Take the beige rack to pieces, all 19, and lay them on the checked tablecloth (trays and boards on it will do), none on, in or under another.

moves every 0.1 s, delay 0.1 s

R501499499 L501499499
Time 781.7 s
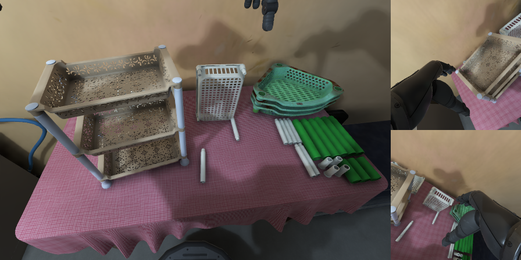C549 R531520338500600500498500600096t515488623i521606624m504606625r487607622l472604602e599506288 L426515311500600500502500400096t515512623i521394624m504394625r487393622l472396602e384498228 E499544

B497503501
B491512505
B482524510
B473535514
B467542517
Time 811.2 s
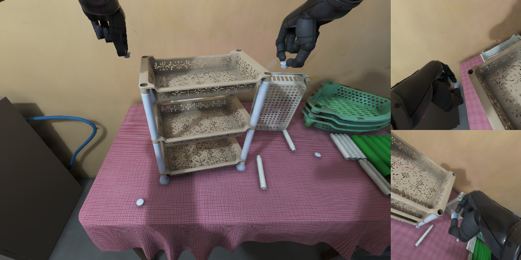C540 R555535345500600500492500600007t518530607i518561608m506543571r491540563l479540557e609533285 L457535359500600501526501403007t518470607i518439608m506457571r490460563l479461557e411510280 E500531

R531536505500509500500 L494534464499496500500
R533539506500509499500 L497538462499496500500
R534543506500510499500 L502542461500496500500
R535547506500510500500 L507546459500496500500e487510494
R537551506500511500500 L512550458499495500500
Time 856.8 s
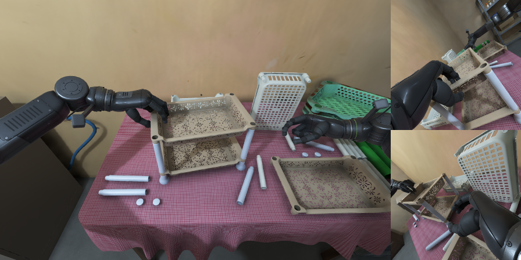C541 R578590347413538468465500594030t515524624i524569625m506569626r490540566l478539559e627575262 L475578350553584512418555482024t516474624i524437626m506435625r490460566l479461560e391564277 E500531

Lt500496500i500506500m500505500
Lt500496500i500506499m500505500
Lt500496500i500506499m500505500
Lt500496500i500505500m500505500
Lt500496500m500505500
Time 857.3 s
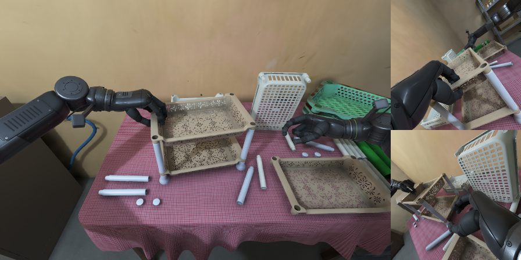C541 R578590347413538468465500594030t515524624i524569625m506569626r490540566l478539559e627575262 L475578350553584512418555482010t515469624i524446625m506442625r490460566l479461560e391564277 E500531

Lt500496500m500505500
Lt500496500m500504500
Lt500495500
Lt501492498i498506498m500503498r500500499l500500499
Lt502482493i497511496m500508495r500500497l500500497
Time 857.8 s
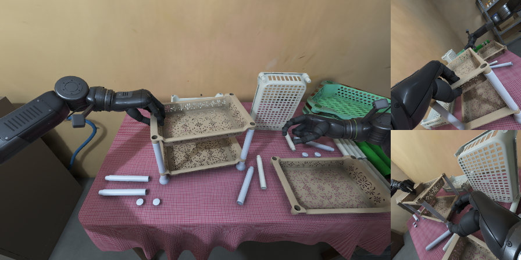C541 R578590347413538468465500594030t515524624i524569625m506569626r490540566l478539559e627575262 L475578350553584512418555482001t515464625i524448626m506448626r490460566l479461560e391564277 E500531

Lt503475488i496515493m499511492
L499499499500500500500t503476489m499510494r500500497l501500497
Lt503475489i495514494m499511494r500500497l501499497
Li493512495r500500497
Lr500500497l500500498
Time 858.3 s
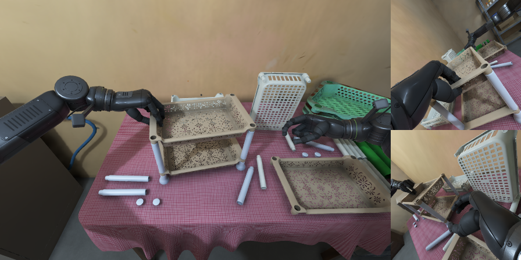C541 R578590347413538468465500594030t515524624i524569625m506569626r490540566l478539559e627575262 L475579350553584512418554482000t516463624i527451625m507450624r491460561l479460555e391564277 E500531

L499499498t502474489i493513494r500500497l500500498
hold
hold
Lt503474489i492513494m498510495r499499498l500499499
hold
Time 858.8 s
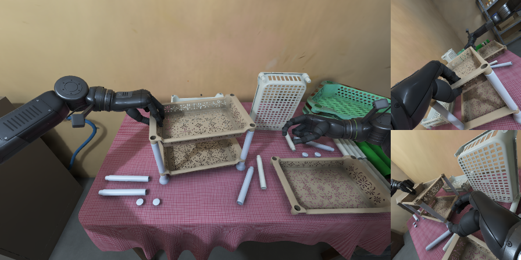C541 R578590347413538468465500594030t515524624i524569625m506569626r490540566l478539559e627575262 L475579349553584512418554482000t516463624i527451625m506451624r491460558l479460553e391564277 E500531

L499498499500500501500
L500495499500500503500i492514494m503510494r500498499l500499499
L501492499500500504500
L501490499499500504500e503487505
L500492499499500503500
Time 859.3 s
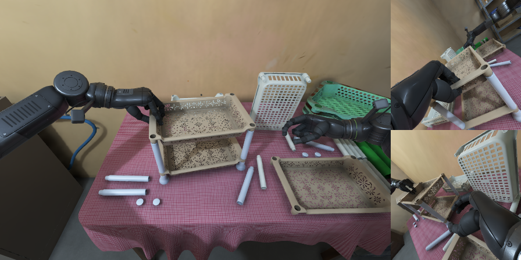C541 R578590347413538468465500594030t515524624i524569625m506569626r490540566l478539559e627575262 L475577349549587511415550481000t515463624i525451625m502451624r490458556l478459551e391561277 E500531

L499494499500500500500
L499497499501501497500i494516493r500499499
L498499499502501494500
L497499499502500491500
L496499498502500488500
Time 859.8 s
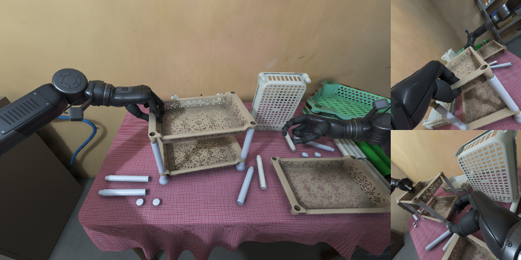C541 R578590347413538468465500594030t515524624i524569625m506569626r490540566l478539559e627575262 L475576349552585511417553482000t514464624i523451625m502451624r490457556l478458551e391560278 E500531

L497494498502500490500
L499486499501500496500
L500477499500500501500m503511493
L501472499499500503500e502481506
Re500497502 L500477499499500503500
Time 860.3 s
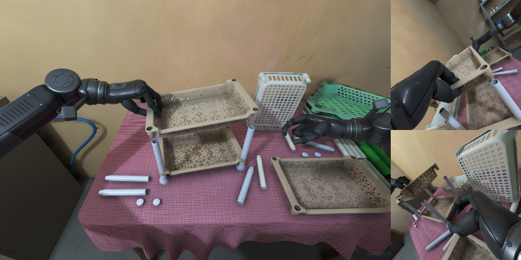C541 R578590347413538468465500594030t515524624i524569625m506569626r490540566l478539559e627575262 L475569349558580513422560483000t514463624i523451625m504451624r490457556l478458551e390563276 E500531

L499488499500500501500t503473489m501509495
R500498499500500500500
L499500499m499508496
R499499499 Lm497506497
hold
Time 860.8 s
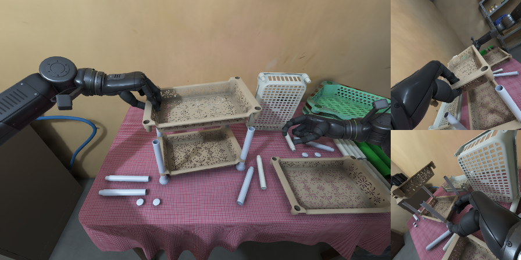C540 R578590347413538467465500594030t515524624i524569625m506569626r490540566l478539559e627574262 L475565350557581512420558483000t514464624i523451625m507451625r490457556l478458551e391558277 E500531

Lt505473488m499508495
hold
hold
hold
L497493497500497500500
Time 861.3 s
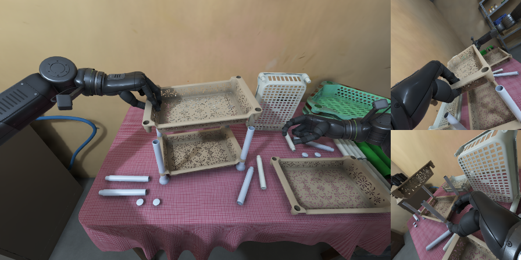C540 R578590347413538467465500594030t515524624i524569625m506569626r490540566l478539559e627574262 L475565350557581512420558483000t513463624i523451625m507450625r490457556l478458551e391558277 E500531

L492487495500492500500
L481481493499484500500
L471479492499477500500
L461482493499473500500t506474489m498509495
L458490495499473500500
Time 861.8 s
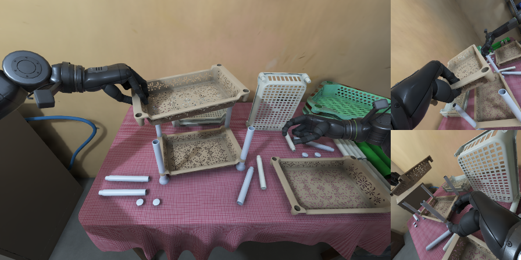C540 R578590347413537467465500594030t515524624i524569625m506569626r490540566l478539559e627574262 L466558348551582526427557461000t513463624i523451625m507450625r490457556l478458551e382553268 E500531

L458496499499474499500
L462499502499476499500e486488471
L466504504499478500500
L471506506499480500500
L475510508499482500500
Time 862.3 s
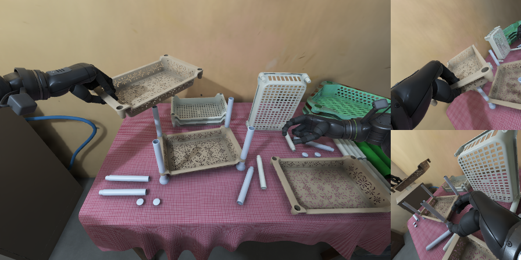C540 R578590347413538467465500594030t515524624i524569625m506569626r490540566l478539559e627574263 L445558349535583543452555432000t513463624i523451625m505450625r490457556l478458551e373547250 E500531

L478514511499482500500
L482519514499483501500
L485523516499483501500
L489529518500483500500t507473489m501510495
L493534521500484500500
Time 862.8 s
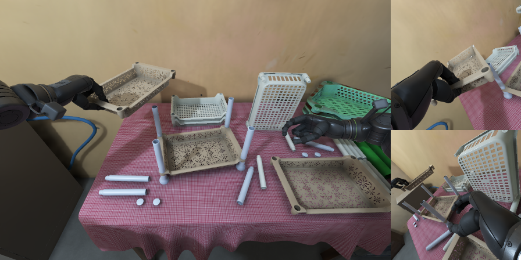C540 R578590347413538468465500594030t515524624i524569625m506569626r490540566l478539559e627574263 L434568357519585550475553419000t513463624i523451625m505450625r490457556l478458551e372548249 E500531

L497542524500485501500
L501548526500485501500m497508495
L506555526500485500500e520525532
L509557525500487500500
L511555521500489500500
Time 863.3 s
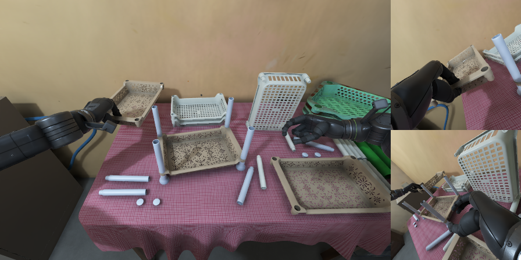C540 R578590347413538468465500594030t515524624i524569625m506569626r490540566l478539559e627574263 L434594370505586552498552414000t514463624i523451625m505450625r490457556l478458551e378558262 E500531

L510551515500491500500
L506536508501494501500
L503526502e510514507
L501514499501499500500
L500507499t508473488m500509495
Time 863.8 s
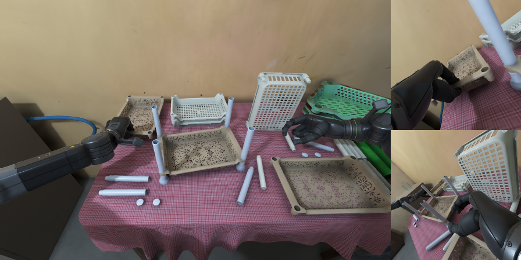C540 R578590347413538468465500594030t515524624i524569625m506569626r490540566l478539559e627574262 L437615376498586551507551414000t514463624i523451625m505450625r490457556l478458551e388571271 E500531

L500503499
L500502500t506479492i497512495m500507496
Lt502493498i499504499m500502499
L499499499t499501500i500499500m500499500
Lt500501500
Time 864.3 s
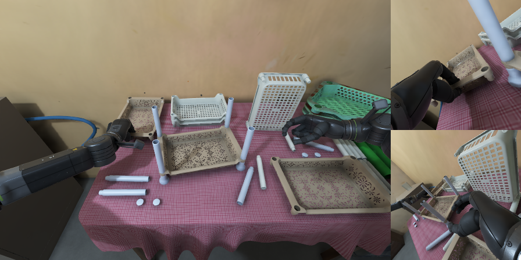C540 R578590347413538467465500594030t515524624i524569625m506569626r490540566l478539559e627574263 L437617376498586552507552415000t514465624i524450626m506450625r490457556l478458551e388573271 E500531

Lt500501500i500498500m500498500
Lt501501500i500495501m499497500
Lt501504499i499493499m499492500r500501501l500501501
Lt502510499i501483499m500487500r500501502l501502503
Lt501515500i500480499m501483500r500502506l501502505
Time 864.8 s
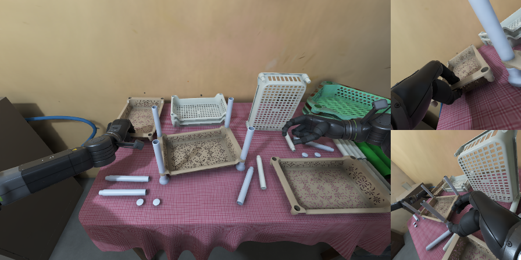C540 R578590347413538467465500594030t515524624i524569625m506569626r490540566l478539559e627574263 L437617376498586552507552415009t514469624i522446626m505444625r490458556l478459552e388573271 E500531

Lt501513501i501482500m501485501r500501504l500500504
Lt500506501r500503504l500500503
Lt500500501r500502503
Lt500498500r500501503l500500502
hold
Lr500500502l500500502
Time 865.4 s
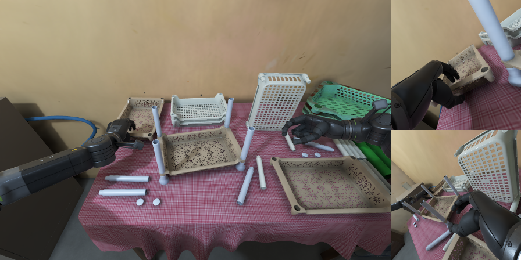C540 R578590347413538467465500594030t515524624i524569625m506569626r490540566l478539559e627574263 L437617376498586552507552415040t515481625i524425625m506426626r490461564l478460558e388573271 E500531

Lr500499501
Lr500499501
Lr500499501
hold
L500498499
L500495497
L500490495
L500481492
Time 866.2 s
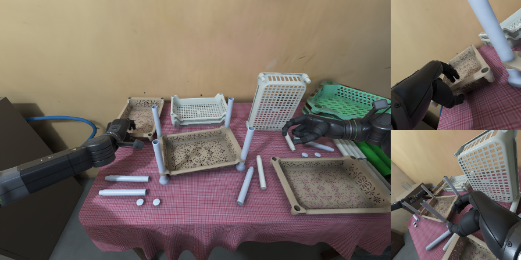C540 R578590347413538467465500594030t515524624i524569625m506569626r490540566l478539559e627574263 L437616376498586552507552415040t515481624i524425625m506426626r490460566l478460559e388572271 E500531

R498498499t500498500i500502500m500502500 L500472488499501499500t500497500i500502500m501502500
R494498499 L501464483497503497500t500496499i500501500m500502499
R490499499 L503460481494505494500t501488498i500505499m500506498r500500498l501500499e486473490
R488499498 L506461480492508491500t502480495i499510498m500510497r500500497l501500497
R487499499 L508465480490510488500t502480495i499510498m500510497
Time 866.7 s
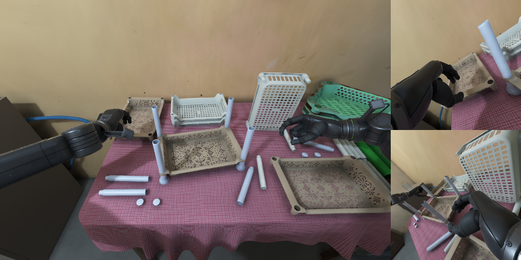C540 R576590347413538467465500594034t514522624i524571625m506571626r490540566l478539559e627575263 L438600368506588547506546412028t516473623i524429625m506431624r490460565l479460559e383564267 E500531

R487499499 L510473480489510487500t499507502i500498501m500497501r500500502l500501502
R488499499 L511479482489510487500t498516504m500492503r500500502l500500502
R489499499 L511485483489511486500r500500502l500500502
R489498500 L511490484490511486500l500500501
R489498499 L510494484490510486500
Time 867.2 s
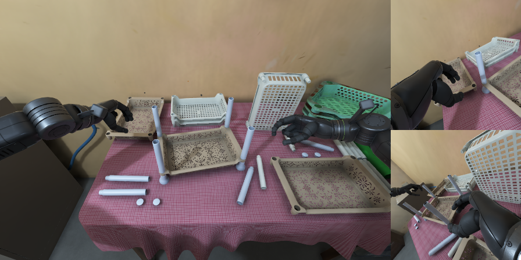C540 R570590347413538468465500594034t514522624i524571625m506571626r490540566l478539559e627576263 L445588358535590525497528404032t515476624i523430625m506429625r491460566l479461559e378555261 E500531

R489498499 L511498485490510486500
R490499499 L511499486490510486500
R490499499 L512502485490511486500
R490499499 L513504485489512485500
R489499499 L514506484488512484500
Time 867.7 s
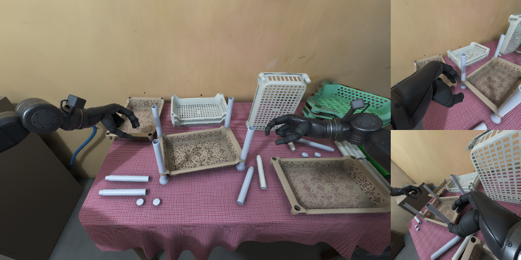C540 R564590347413538467465500594034t514522624i524571625m506571626r490540566l478539559e626576263 L453588349560580501483513402033t515477624i523429625m506429626r491460566l479461560e377555259 E500531

R487499499 L516506482488514482500
R486499499 L519506480487515480500
R485499499e499499503 L521505479487516479500
R484499499 L522503478487516479500
R487498499 L517500481490513484500
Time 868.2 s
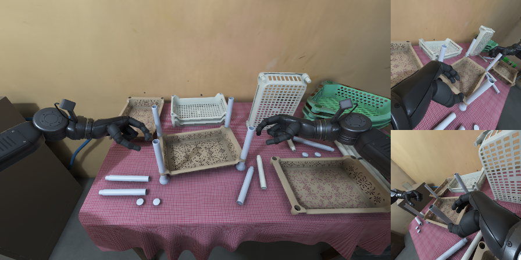C541 R557590347413538467465500594034t514522624i524571625m506571626r490540566l478539559e626576264 L463590338579552466460501408033t515477624i523429625m506429626r491460566l479461560e380566262 E500531

R491498499 L512498486494508489500
R496499498 L506497492497504495500e503502503
hold
R500499499
hold
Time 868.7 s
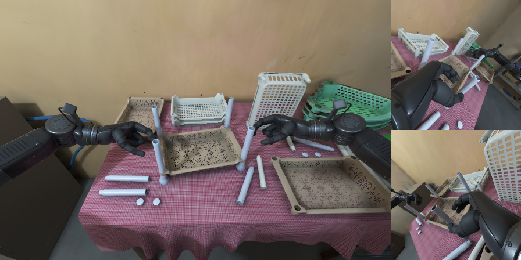C540 R554590346413538468465500594034t514522624i524571625m506571626r490540566l478539559e625577264 L468590333580538454451500413033t515477624i523429625m506429626r491460566l479461560e383571264 E500531

hold
hold
hold
L501499499
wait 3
R495499497 L503499497
R490500495 L508500494
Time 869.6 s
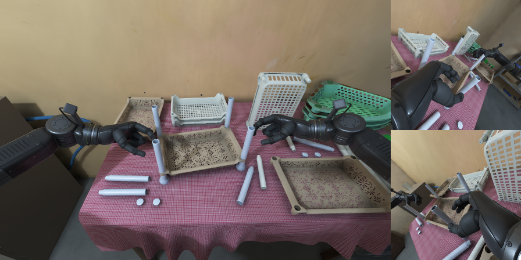C540 R554590346413538468465500594034t514522624i524571625m506571626r490540566l478539559e625577264 L468590333580538454451500413033t515477624i523429625m506429626r491460566l479461560e383571265 E500531

R485501493 L513501491
R482501492 L516502490
R484501493 L514501491
R489500496 L510500493
R494500497 L505500496
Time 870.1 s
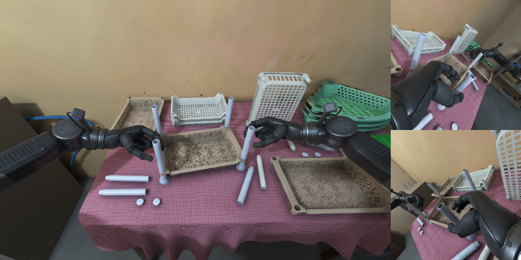C540 R546591344413538468465500594034t514522624i524571625m506571626r490540566l478539559e625578264 L474591330580538454450500413033t515477624i523429625m506429626r491460566l479461560e383572264 E500531

hold
hold
Rt501503500i500498500m500497500 Lt500497500i500502500m500503500
R500498499t501505500i500495500m500494500 Lt500494500i500504500m500505500
Li500504500m500506500
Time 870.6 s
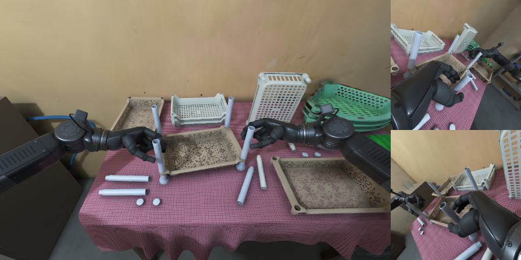C540 R545591343413538468465500594031t515524624i524570625m506570626r490540566l478539559e625578264 L476591329580538454451500413030t515476624i523430625m506430626r491460566l479461560e383572264 E500531

Rt500504500i500495500m500494499 Lt500495500i500504500m500506500
Rt500504500i500495500m500494499 Lt500496500i500504500m500506500
Ri500495500m500495500 Lt500496500i500504500m500506500
Rt500504500i500495500m500496500 Lt500496500i500504500m500506500
Rt500499500i500495500m500501500 Lt500501500i500504500m500501499
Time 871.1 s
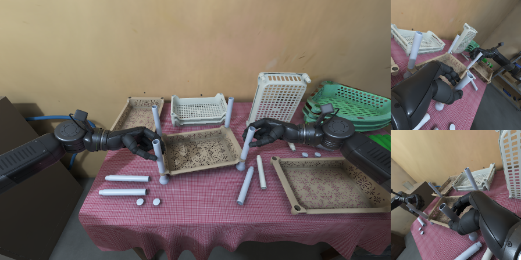C540 R545591343413538468465500594018t515529624i524562625m506561626r490540566l478539559e625578264 L476591329580538454451500413017t515470625i523437625m506438626r491460566l479461560e383572264 E500531

Ri500495500 Li500505500m500500499
Rt500502500i500499500m500499500 Li500505500
Rt500510498i499499499m500495499r500500499 Lt501493499i500500499m500503499
Rt501515496i499496498m500493498r500500497l501500497 Lt501487497i499502499m500506498r500500498l500500498
Rt501516495i498493497m500493497 Lt502483495i499505498m500508497r500500497l501500497
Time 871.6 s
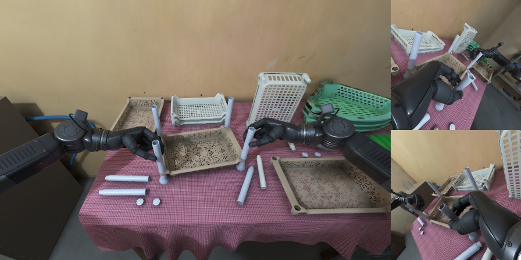C540 R545591343413538468465500594015t515530624i524560626m506561625r490540566l478539559e625578264 L476591329580538454451500413015t515470625i524440625m506440625r491460566l479461560e383572264 E500531

Rt501514496r500500497 Li499507498
R500498499m500492497r500500497l501500498 L500498499m499508497r500500497l501499497
R500495499i499493498r500500497l501501498 L500495499t501486496i499508497r500500497
R500491499r500500497l500500498 L500491499l500500498
R500485499r500500497l500500498 L500485499r499500497l500500498
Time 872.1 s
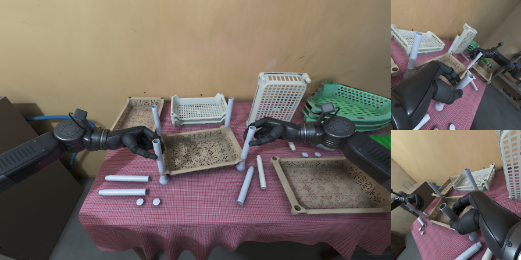C541 R545590343413538468465500594013t515531624i523559625m507560625r490540561l479540555e625578264 L476590329580538454451500413014t515468624i524440625m506440625r491460561l479460555e383572264 E500531

R500482499 L500482499
R500487499r500501498l500501498 L500487499i499506498r500499497l500499498
hold
hold
R501493500500501499500r499501499l500501499 L498492500500500501500r499499499l500499499
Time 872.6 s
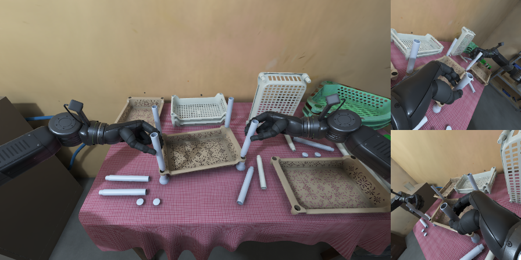C540 R545585343413538468465500594013t515531624i523559625m507560625r490541558l479541552e626576264 L476585329580538454451500413014t515469624i524440625m506440625r490459557l479459552e382569265 E500531

R504485502500502496500 L496485500501499503500
R513480506501504490500e505477503 L489480503503497510500e495477499
R521482510501506482500t502514496r500501499 L483482506505496517500r500498499e494469499
R527492514501508475500 L479492508507494524500
R529506516501510470500 L478507508507492529500
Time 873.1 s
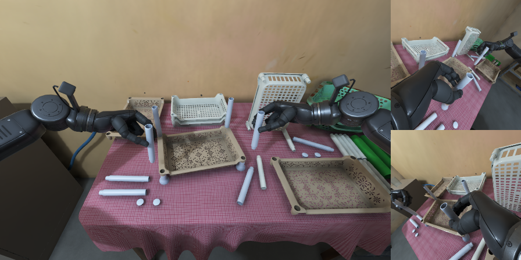C540 R550579346418551473471504595013t515531624i523559625m507560625r490542557l478542551e628567265 L471579331576551459454497411014t515469624i524440625m506440625r490458556l478458552e380561264 E500531

R527514515501510468500 L480514509508491531500
R522518513501510468500 L484517508508492531500
R517520510501510467500 L487520506509492531500
R515522508501509467500 L489522505509492532500
R513524507501509467500 L490524505509492532500e513485517
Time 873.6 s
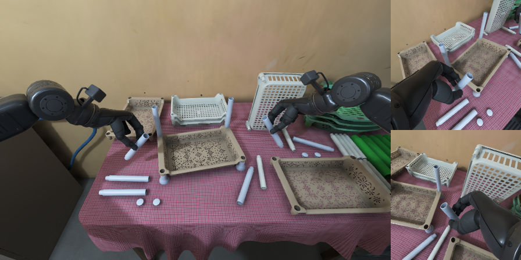C540 R566589355460591487496513599013t516531624i523559625m507560625r490542556l478542551e626557269 L459589337536591479475488404014t515469624i524440625m506440625r490457556l478458551e380549265 E500531

R511527506501509466500e484491521 L491526506509491533500e518487522
R510531504501508466500e480494523 L493531505509491533500e524492528
R508534502501507466500e477500524 L494534504508491532500
R505540500500507469500e474508525 L496539503508492530500
R503541500501506474500e474512523 L498541503507494526500
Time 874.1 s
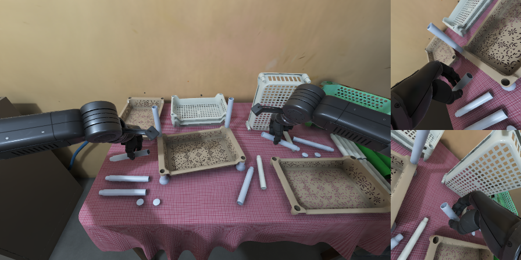C540 R574606359518598491518506598013t516531624i523559625m507560625r490542556l478542551e618554279 L452606340481598495497494400013t515469624i524440625m506440625r490457556l478458551e390544277 E500531

R501535499501503483500 L500535501504496517500
R499526498500501491500 L500526499502498508500
R499516498 L500515497501500503500
R499508498500500499500t500511497i500495498m499494497r500501500 L500509498t500489497i499505498m500506497
R499504499t500504499i500498499m500498499 L500505499t500496499i500502499m500502499
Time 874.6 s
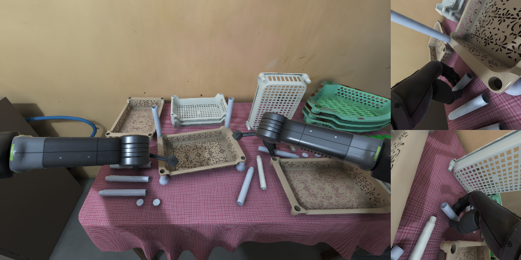C540 R576620359538592491523500597013t516531624i523559625m507560625r490542556l478542551e610559286 L451620341461592499502500400014t515469624i524440625m506440625r490457556l478458551e401550286 E500531

R500503499t500499500i500501500m500501500r500499500 L500503499t500501500i500499500m500499500
Rt500499500i499501500m500501500r500499500 Lt500501500i500499500m500499500
Rt500499500i499502500m500502500 Lt500501500i500498500m500498500
Rt500498500i500503500m500503500 Lt500502500i500497500m500497500
Rt500495500i500508500m500507500r500500501l500499501 Lt500505500i500493501m500493500r500501501l500501501
